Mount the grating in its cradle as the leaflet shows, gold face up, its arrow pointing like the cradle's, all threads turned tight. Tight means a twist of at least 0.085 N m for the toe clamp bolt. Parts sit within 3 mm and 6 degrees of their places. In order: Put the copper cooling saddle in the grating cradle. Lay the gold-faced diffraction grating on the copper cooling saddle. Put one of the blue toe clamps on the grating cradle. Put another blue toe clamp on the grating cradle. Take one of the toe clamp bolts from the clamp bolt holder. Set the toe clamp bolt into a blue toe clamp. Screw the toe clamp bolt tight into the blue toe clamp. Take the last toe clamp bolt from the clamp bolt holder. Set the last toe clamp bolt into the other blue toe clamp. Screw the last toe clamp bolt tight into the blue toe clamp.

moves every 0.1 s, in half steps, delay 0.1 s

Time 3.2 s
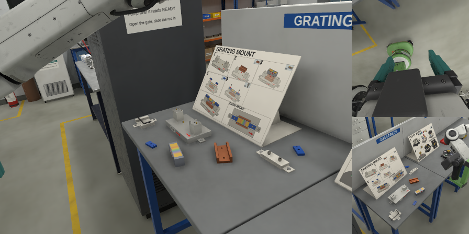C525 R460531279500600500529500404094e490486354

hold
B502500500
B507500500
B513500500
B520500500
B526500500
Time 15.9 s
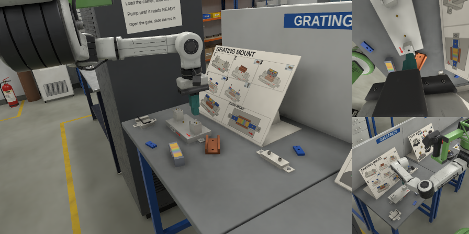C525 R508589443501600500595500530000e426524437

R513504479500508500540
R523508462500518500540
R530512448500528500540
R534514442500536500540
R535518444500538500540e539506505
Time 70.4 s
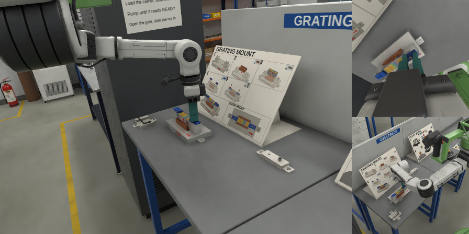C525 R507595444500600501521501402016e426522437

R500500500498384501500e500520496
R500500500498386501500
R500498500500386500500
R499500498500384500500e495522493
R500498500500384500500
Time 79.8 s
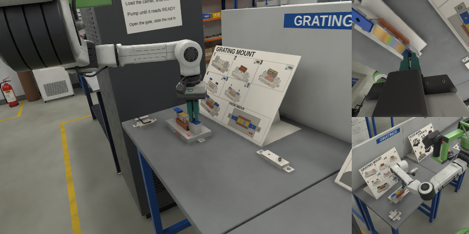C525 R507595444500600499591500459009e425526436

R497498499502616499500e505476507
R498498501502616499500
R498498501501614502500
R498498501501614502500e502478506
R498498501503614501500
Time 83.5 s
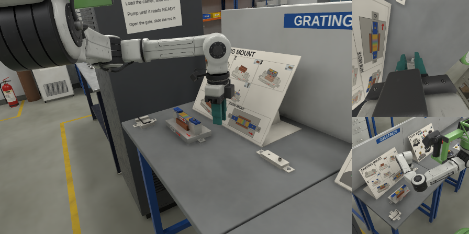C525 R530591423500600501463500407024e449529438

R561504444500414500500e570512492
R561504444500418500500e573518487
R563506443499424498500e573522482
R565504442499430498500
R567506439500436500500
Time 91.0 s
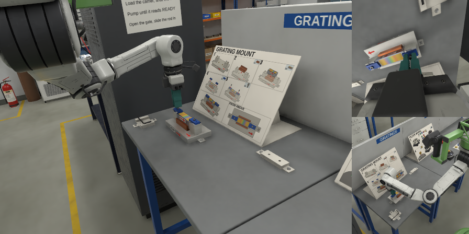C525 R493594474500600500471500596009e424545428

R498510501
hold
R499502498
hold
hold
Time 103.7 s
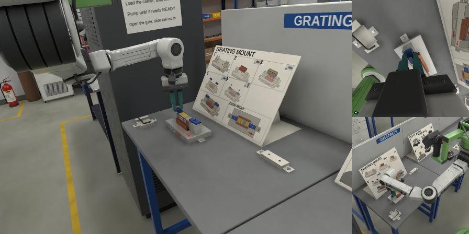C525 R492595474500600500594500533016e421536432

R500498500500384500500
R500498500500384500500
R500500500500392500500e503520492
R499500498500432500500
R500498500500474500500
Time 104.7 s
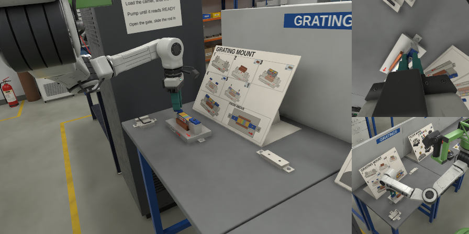C525 R492595474500600499529501596009e422541430

hold
hold
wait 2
R502500499500546500500
R502500499500592500500e494480507
R502500499500614500500
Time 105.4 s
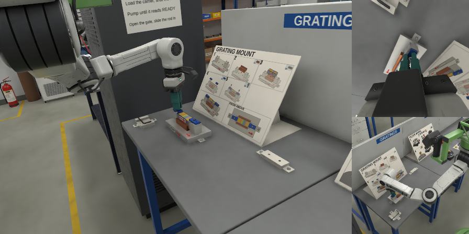C525 R492595474500600499558501582009e422539431

R500500500500616500500
R500500500500616500500e493478505
R500500500500616500500
R500500500500616500500e494474507
R502500499500616500500
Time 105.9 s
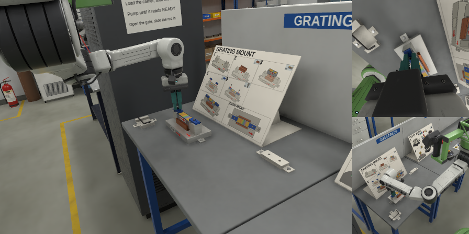C525 R492595474499600500600501491009e421534433

R502500499500614500500
R502500499500614500500e497486503
R502500499500616500500
R500500500500616500500e498480505
R502500499500616500500
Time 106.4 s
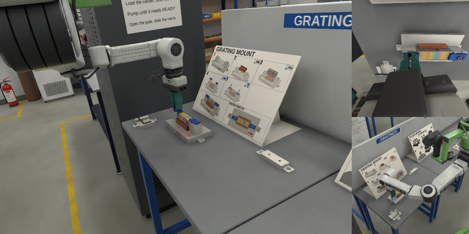C525 R492595474499600500543500410009e420529434

R502500499500616500500
R502500499500616500500e496488502
R502500499499616498500
R502500499499616498500e497484503
R502500499500616500500
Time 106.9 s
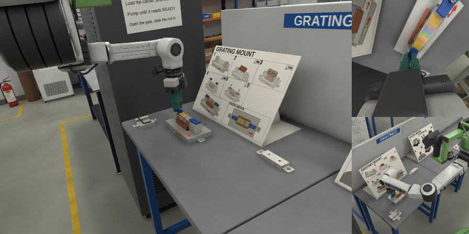C525 R492595474500600500436500423009e420526435

R502500499502616499500
R502500499502616499500e499486503
R502500499499616498500
R502500499500616500500
R502500499500616500500
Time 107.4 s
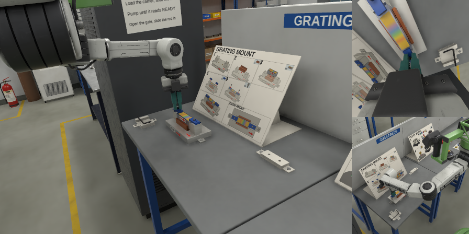C525 R492595474500600500400500507009e420523435

R502500499500608500510e501490502
R502500499499570498507
hold
hold
R502500499500500500500
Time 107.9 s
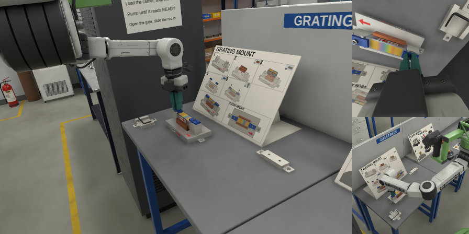C525 R493596474500600500417501556016e420522436

hold
R498498501500492500500
R498498501500452500500
R499498498500410500500e497502499
R499500498500390500500
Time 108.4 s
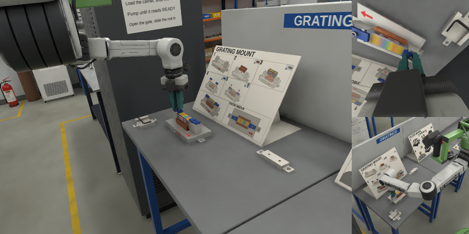C525 R492595474500600500404500526016e420522436

R500500500500386500500
R500500500500384500500
R500498500500384500500e502506499
R498498501500384500500
R500500500500384500500
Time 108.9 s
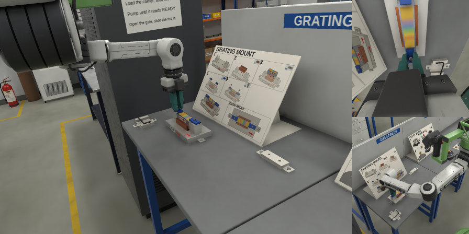C525 R492595474500600501428501430016e420525435

R500500500500384500500e501512497
R500500500500384500500
R500498500500384500500
R499500498498384501500e501512497
R500500500500384500500
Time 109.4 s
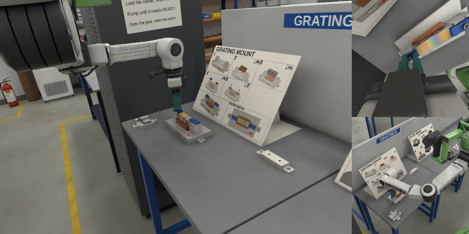C525 R492595474500600500524500403016e420529434

R500498500500384500500
R499500498500384500500e503514497
R499500498500384500500
R500500500500386500500
R500500500500386500500e502518495
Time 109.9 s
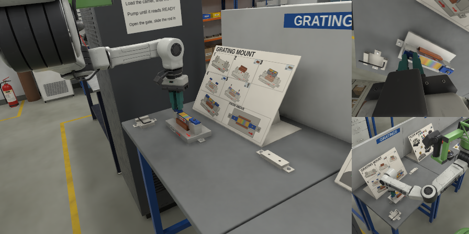C525 R492595474500600500596501472016e421533433

R500500500500384500500
R500498500500384500500e502516495
R501500497499384498500
R500498500500384500500
R500500500500384500500e506520493
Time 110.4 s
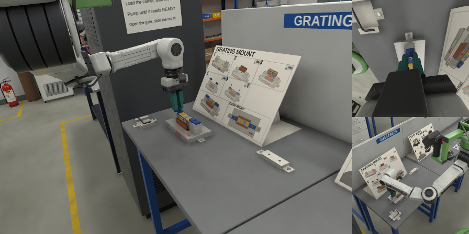C525 R492595474500600500573500569016e422538431

R500500500500392500500
R499500498500432500500
R500500500500474500500
hold
R500500500500500500484
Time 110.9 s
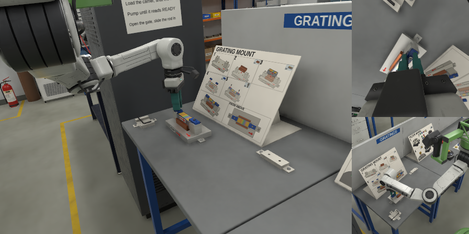C525 R492595474500600500529500596016e422541430

hold
hold
hold
hold
hold
R500498500500508500500
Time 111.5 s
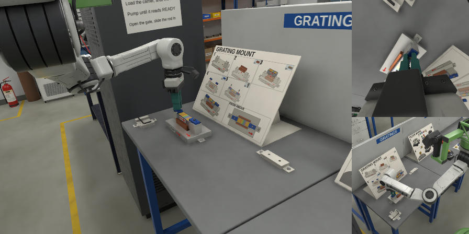C525 R492595474500600500529500596009e422541430

R500498500500546500500
R500498500500588500500e495478509
R500498500500610500500
R500498500500614500500e495474509
R500498500500614500500
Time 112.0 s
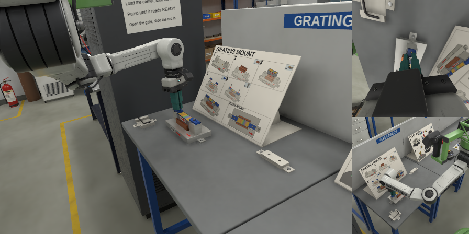C525 R492596474500600499580501560009e421537432

R500498500500614500500
R500498500502616499500e494476507
R500498500502616499500
R500498500500614500500
R500498500500614500500e501482506
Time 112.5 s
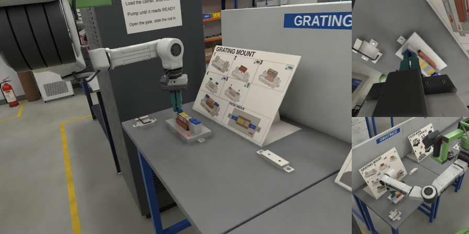C525 R492596474500600500593500462009e420532433

R502498499500616500500
R502498499500616500500
R502498499502616499500e498482505
R502498499502614499500
R502498499500614500500
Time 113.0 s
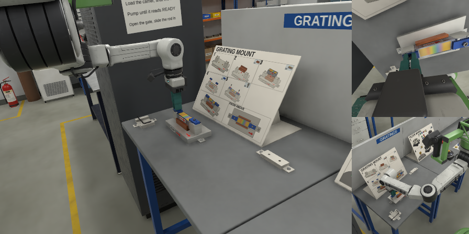C525 R492596474500600500515500401009e420527434

R502498499500616500500e502486504
R502498499500616500500
R502498499500614500500
R502498499500604500500e499488503
R502498499499594498500
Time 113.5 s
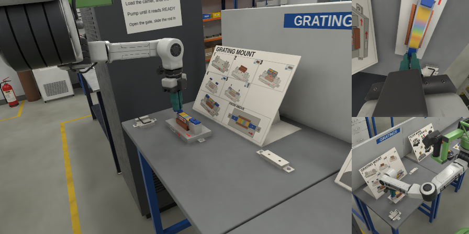C525 R492596474500600500423500436009e420524435

R500498500499590498500
R501498502502590499500e498492501
R501498502502588499500
R501498502502588499500e499486503
R502498499500588500500
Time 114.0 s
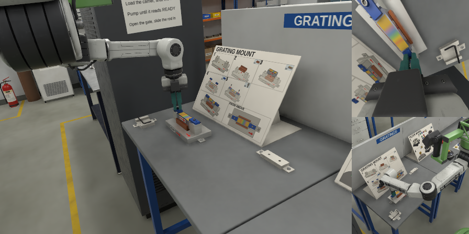C525 R492596474500600500401500511009e420522436

R502498499500584500515
R502498499500554500500
hold
R502498499499504498500
hold
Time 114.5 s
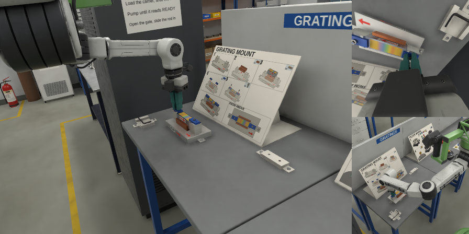C525 R493595474500600500417500555016e421522436

hold
hold
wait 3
R497502499
hold
hold
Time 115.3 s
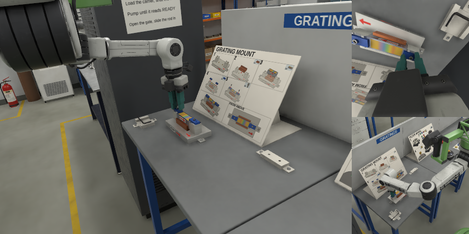C525 R492596474501600500417501555024e420522436

hold
R500488500
R500476500500498500540
R494456496500494500540
R486440493500488500540e480464500
R470426485500478500540e463452494
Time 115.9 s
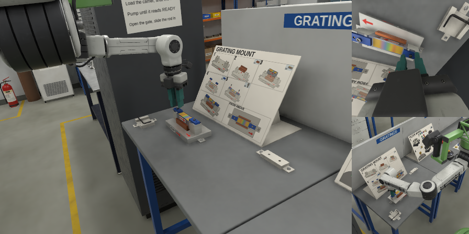C525 R492589473501600500415501553024e418518436

R456424479500472500540
R452432475500474500540
R455444476498480501540
R466462482498488501540
R478478490500494500538
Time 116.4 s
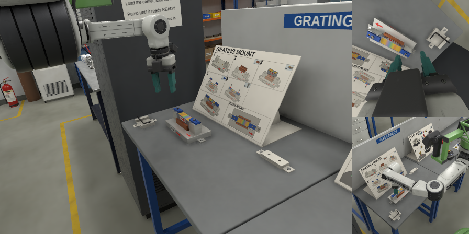C525 R481573468500600500406500535061e405509432

R490490496
hold
hold
hold
hold
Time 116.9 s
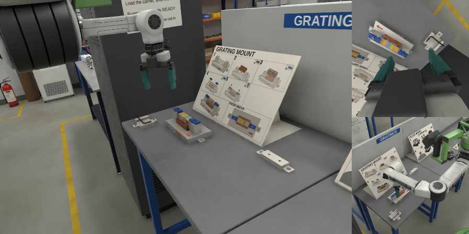C525 R479571467501600500406501533094e404508431

hold
hold
hold
hold
hold
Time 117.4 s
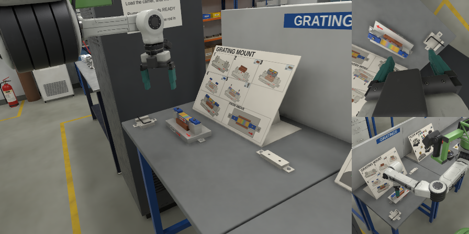C525 R479571467501600500406500533094e404508431

hold
hold
hold
hold
hold
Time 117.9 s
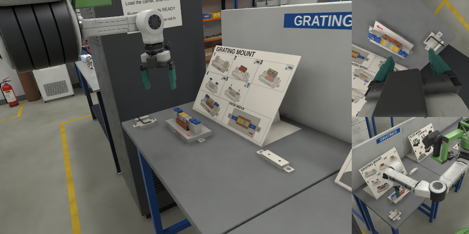C525 R479571467501600500406500533094e404508431

done
